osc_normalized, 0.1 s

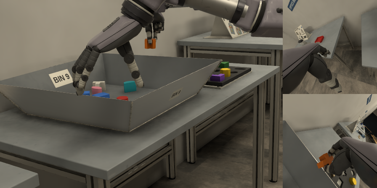R 287 -534 912, 0 0 -100, -34 -94 0, 26, tips 15 24 124, 22 62 125, 5 68 126, -12 42 56, -28 39 51. L 488 385 956, 0 0 -100, -100 0 0, 96, tips 15 12 123, 26 -105 124, 5 -106 125, -16 -106 122, -40 -102 103. Base. Camera 501 1192 1149, -9 -96 -26, -99 11 -6

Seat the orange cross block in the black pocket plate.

[0.000, 0.000, 0.000, 0.000, 0.000, 0.000, 0.75, 0.000, 0.000, 0.000, 0.000, 0.000, 0.000, 0.000, 0.000, 0.000, 0.000, 0.000, 0.000, 0.000, 0.000, 0.000, 0.000, 0.000, 0.000, 0.000, 0.000, 0.000, -1.00, 0.000, 0.000, 0.000, 0.000, 0.000, 0.000, 0.000, 0.000, 0.000, 0.000, 0.000, 0.000, 0.000, 0.000, 0.000, -0.114, -0.054, -0.075]
